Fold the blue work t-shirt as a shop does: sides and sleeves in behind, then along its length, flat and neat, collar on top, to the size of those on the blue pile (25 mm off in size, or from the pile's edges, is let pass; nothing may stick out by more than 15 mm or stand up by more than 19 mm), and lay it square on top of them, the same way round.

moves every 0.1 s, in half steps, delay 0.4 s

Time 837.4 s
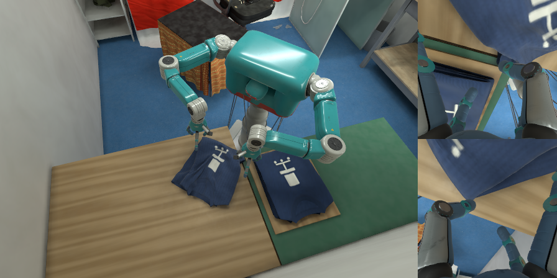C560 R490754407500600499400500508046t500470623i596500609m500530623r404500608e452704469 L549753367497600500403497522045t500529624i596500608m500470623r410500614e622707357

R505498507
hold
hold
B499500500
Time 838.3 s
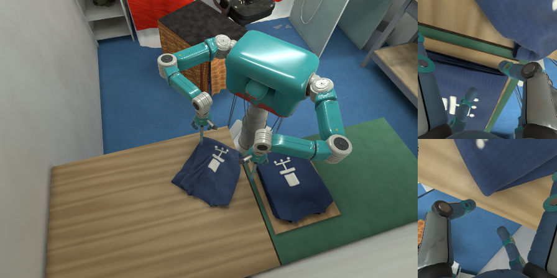C560 R494754413500600500400500507046t500470623i596500609m500530623r404500608e451704471 L554753363500600501403500524045t500529624i596500608m500470623r410500614e626707357

B443500482
R503496504 B439500481
B437500480
B438499479
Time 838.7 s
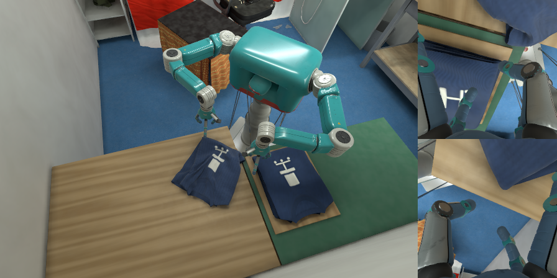C560 R500754424500600500400500508046t500470623i596500609m500530623r404500608e458704484 L559753374500600501403500526045t500529624i596500608m500470623r410500614e631706367

B442499478
L500498500 B448499476
B457499478
R498498500 B467499479
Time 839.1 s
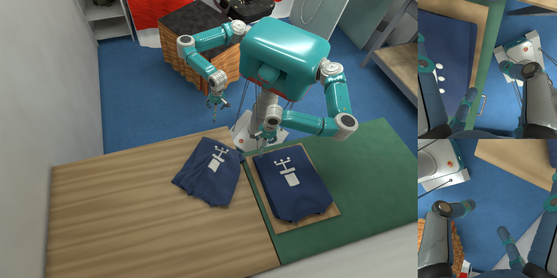C560 R513754449500600500401500512046t500470623i596500609m500530623r404500608e474704510 L570753396500600501404500529045t500529624i596500608m500470623r410500614e642707386

B479499480
R500498500 B491498482
B499498482
B502497476
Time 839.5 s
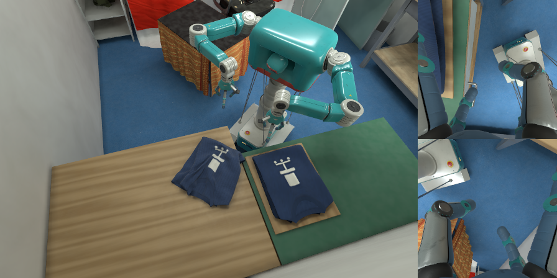C560 R526753469500600500401500515046t500470623i596500609m500530623r404500608e488704531 L582753415500600500405500532045t500529624i596500608m500470623r410500614e652707403

B503496467
B504495458
R500498502 B505493451
L496500501 B505492443
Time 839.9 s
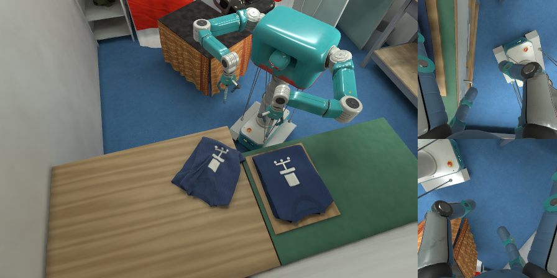C560 R526754477500600500402500519046t500470623i596500609m500530623r404500608e492704541 L580753420500600500407500536045t500529624i596500608m500470623r410500614e650707405

R498498502 B505489440
B505487439
B504484440
B504481444
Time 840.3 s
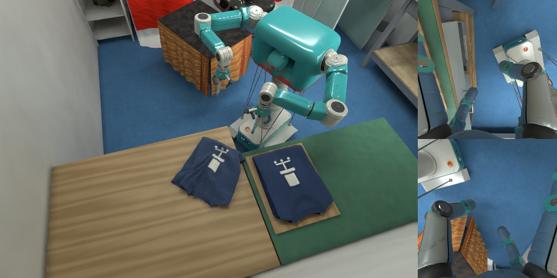C560 R519753489500600500406500533046t500470623i596500609m500530623r404500608e493704557 L564753425500600500413500549045t500529624i596500608m500470623r410500614e631707400

B504478450
B502475463
B501473475
L506496497 B500471481
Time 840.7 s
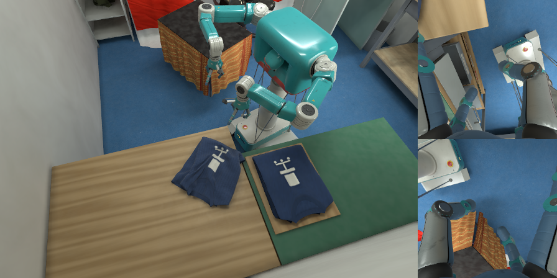C560 R509754509500600500415500553046t500470623i596500609m500530623r404500608e499704581 L539753437500600500426500567045t500529624i596500608m500470623r410500614e599707397

B498469494
R502498498 B498469501
B503469498
B512469499
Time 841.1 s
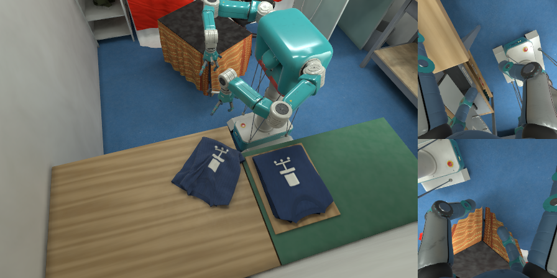C560 R504754524500600500425500566046t500470623i596500609m500530623r404500608e507704597 L521753448501600500438500578046t500529624i596500608m500470623r410500614e574707400

B523469512
B533469519
L504498497 B542470521
R502496502 B550471522
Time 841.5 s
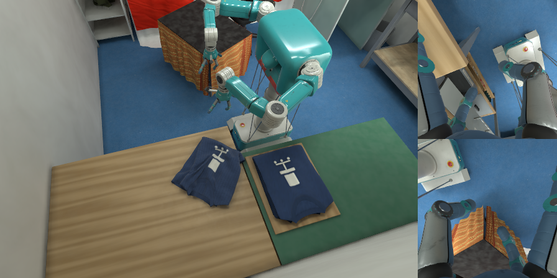C560 R504753527500600500428500569046t500470623i596500609m500530623r404500608e508704600 L518753451500600500441500581046t500529624i596500608m500470623r410500614e569707400

B556472522
B561473522
B565474522
B567475522
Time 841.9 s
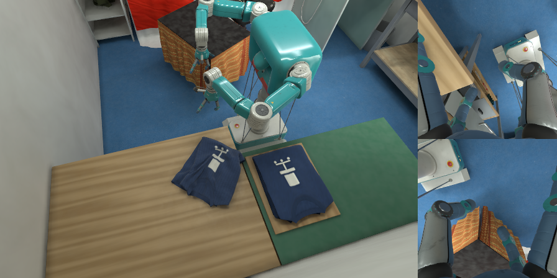C560 R489753526500600500429500570046t500470623i596500609m500530623r404500608e495704598 L503753449500600500442500582046t500529624i596500608m500470623r410500614e552707397

B568476522
L502496500 B566477523
B563478523
B559479523
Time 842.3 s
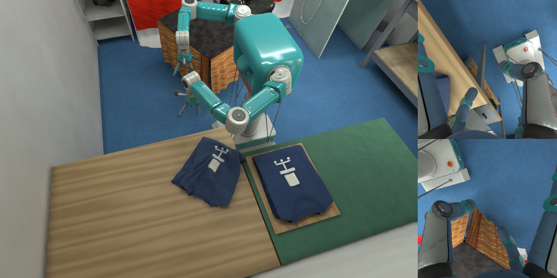C560 R460753518500600500429500570046t500470623i596500609m500530623r404500608e462704589 L473753441500600500442500582046t500529624i596500608m500470623r410500614e520707388

B553480523
B546481523
B537482523
B528482524
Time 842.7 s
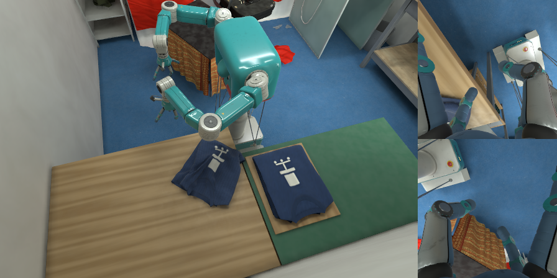C560 R435754511500600500429500570046t500470623i596500609m500530623r404500608e442704584 L449753434501600500442500582046t500529624i596500608m500470623r410500614e499707383

B519482524
B509482524
R504496499
hold
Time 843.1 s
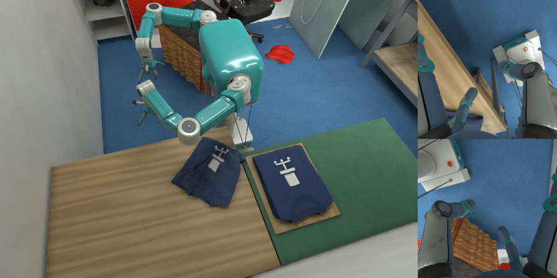C560 R415754506501600500429500571046t500470623i596500609m500530623r404500608e422704579 L429753429501600500442500582046t500529624i596500608m500470623r410500614e479707378

hold
hold
hold
hold
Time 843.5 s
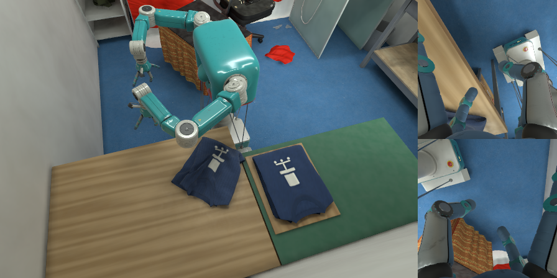C560 R411754500500600500426500567046t500470623i596500609m500530623r404500608e414704573 L427753424501600500439500579046t500529624i596500608m500470623r410500614e479707375

hold
hold
B500500500
B506500500
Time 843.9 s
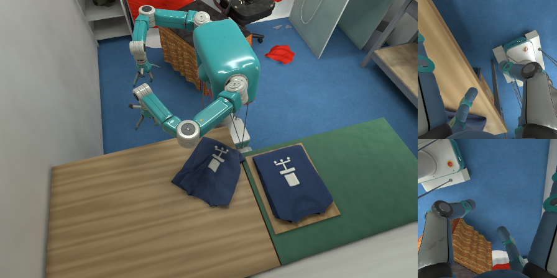C560 R411753500500600500426500567046t500470623i596500609m500530623r404500608e414704573 L427753424501600500439500579046t500529624i596500608m500470623r410500614e479707375

B517500500
B529500502
B541500508
B550501508
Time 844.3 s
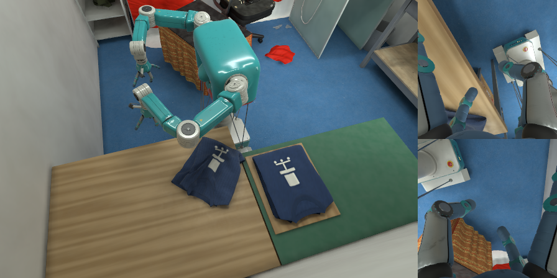C560 R411753500500600500426500567046t500470623i596500609m500530623r404500608e414704573 L427753424500600500439500579046t500529624i596500608m500470623r410500614e479707375

B556501508
B560502508
B559502508
B554502506
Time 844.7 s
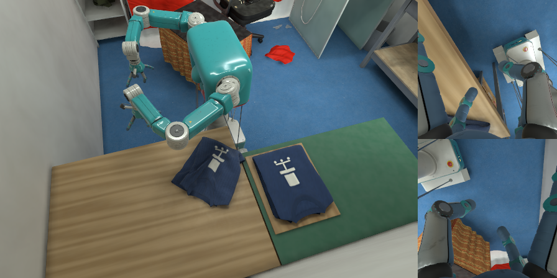C560 R399753499500600500427500569046t500470623i596500609m500530623r404500608e403704571 L414753422500600500440500580046t500529624i596500608m500470623r410500614e465707372

B547502504
B537502503
B524503501
B511503500
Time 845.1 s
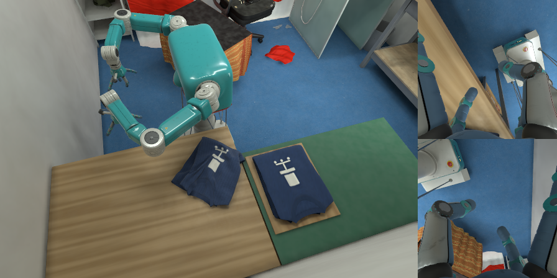C560 R374754490501600500427500568046t500470623i596500609m500530623r404500608e378704563 L390753414501600500440500580046t500529624i596500608m500470623r410500614e442707364

B503503500
B502503505
B504503514
B505503523
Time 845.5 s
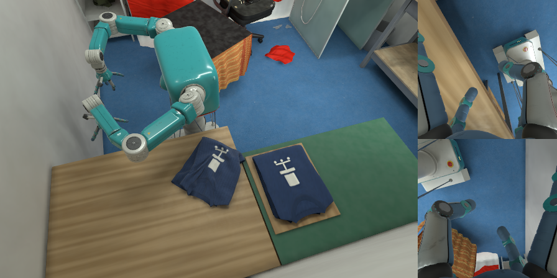C560 R358754484501600500426500567046t500470623i596500609m500530623r404500608e361704557 L375753408501600500439500579046t500529624i596500608m500470623r410500614e428707359

B506504529
R504496499 L504496499 B508506533
R500498498 B510507536
B512509539
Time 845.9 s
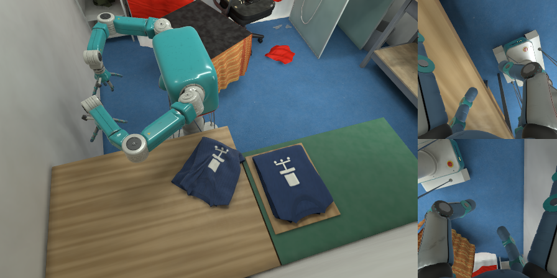C560 R357754482500600500424500566046t500470623i596500609m500530623r404500608e359704554 L375753406501600500437500578046t500529624i596500608m500470623r410500614e429707358

R500498500 B514510544
B515512545
B516514545
B518517546
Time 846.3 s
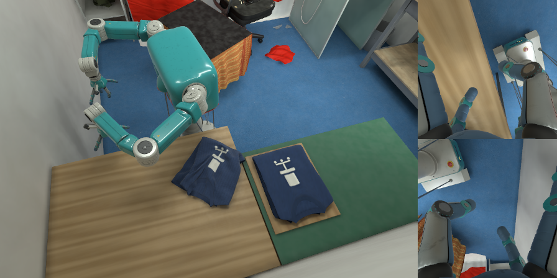C560 R355753468500600500417500556046t500470623i596500609m500530623r404500608e347704540 L382753395500600500428500570046t500529624i596500608m500470623r410500614e441707353

L502498500 B520519547
B522521551
R502498500 B523523555
B524526557
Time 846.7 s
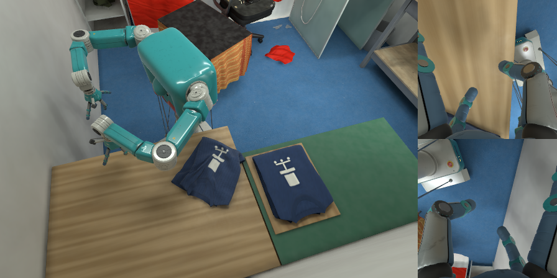C560 R353753445500600500408500539046t500470623i596500609m500530623r404500608e332704514 L395753379500600500416500554046t500529624i596500608m500470623r410500614e460707349

B525528558
B525530558
B525533560
L502498500 B524535560
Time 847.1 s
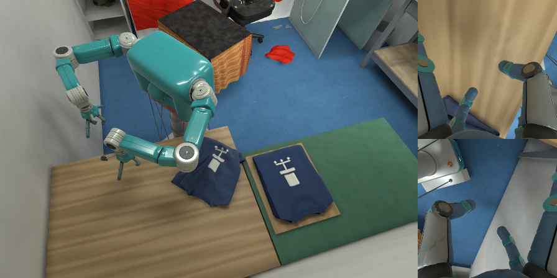C560 R357753418500600500402500518046t500470623i596500609m500530623r404500608e321704481 L411753363500600500406500535046t500529624i596500608m500470623r410500614e482707348

B524538559
R502498500 B524540558
B523543557
B522545555
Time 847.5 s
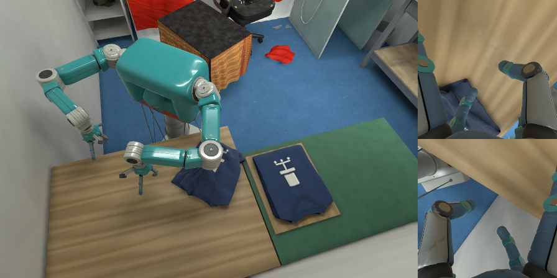C560 R366753389500600500400500493046t500470623i596500609m500530623r404500608e316704441 L433753348500600500401500511046t500529624i596500608m500470623r410500614e504707351

B521548551
B520551548
B518553545
B517555541
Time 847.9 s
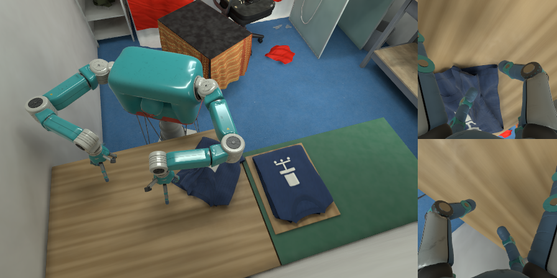C560 R385753359500600500406500466046t500470623i596500609m500530623r404500608e324704391 L460753338500600501401500483046t500529624i596500608m500470623r410500614e530707362

B516558536
B514560531
B512561527
B510563521
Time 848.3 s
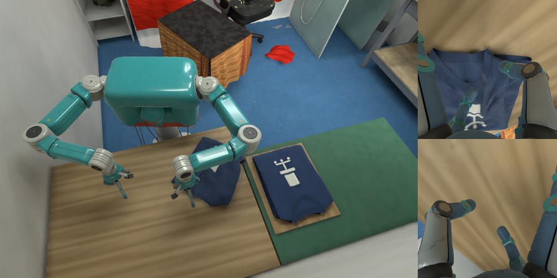C560 R402754341500600500414500449046t500470623i596500609m500530623r404500608e333704365 L479753335500600500406500465046t500529624i596500608m500470623r410500614e542707370

B508565515
B506567509
R498496502 B504568503
B501570496
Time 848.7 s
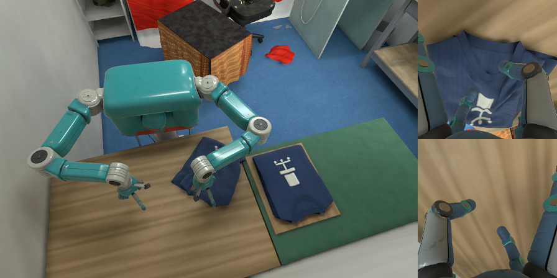C560 R419754328500600500424500436046t500470623i596500609m500530623r404500608e348704340 L497753335500600501413500450046t500529624i596500608m500470623r410500614e552707380

L498496502 B499571490
hold
hold
hold
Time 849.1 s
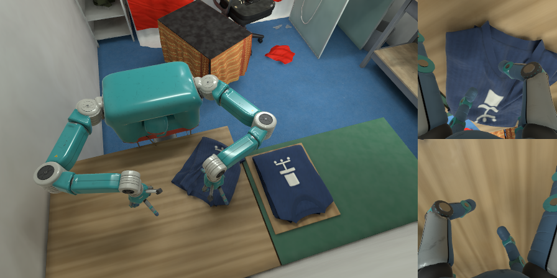C560 R430754321500600500430500428046t500470623i596500609m500530623r404500608e358704327 L507753335500600501419500442046t500529624i596500608m500470623r410500614e558707386

hold
hold
hold
R494498501
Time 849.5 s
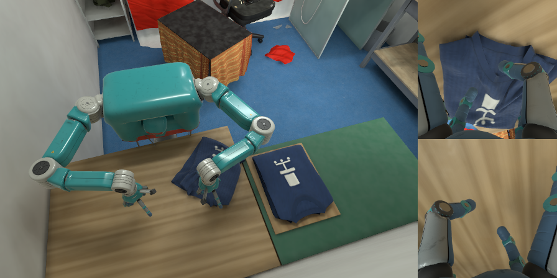C560 R425753322500600500427500432046t500470623i596500609m500530623r404500608e355704330 L502753333500600501416500446046t500529624i596500608m500470623r410500614e556707383

hold
hold
L508500501
L500498500 B500500495
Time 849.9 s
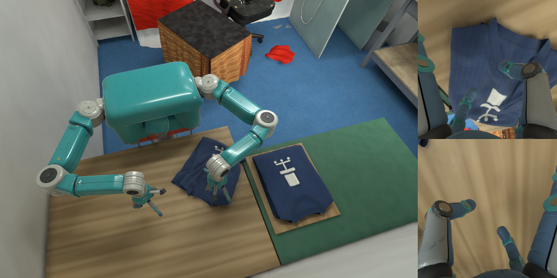C560 R431754321500600501430500429046t500470623i596500609m500530623r404500608e358704327 L508754334500600501419500442046t500529624i596500608m500470623r410500614e558707385

R491500497500502500500 L489500494500502500500
R476500504500504498500e482496505 L480496491500504498500e486496488
R488498504e486490504 L490498498e489490494
R507498503500500500500e504486501 L505500505500500500500e503486508
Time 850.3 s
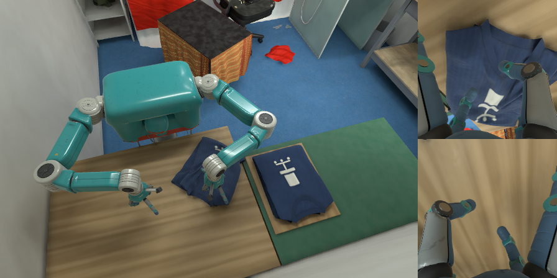C560 R432753322500600500431500428046t500470623i596500609m500530623r404500608e360704327 L509753337500600500420500441046t500529624i596500608m500470623r410500614e559707388

R509500503500496500500e512486500 L507500509500496500500e508486511
R508498501e510484500 L507496507e506484511
Re507484503 L505498505e503482510
R502498500e505482503 L503498504e501480506
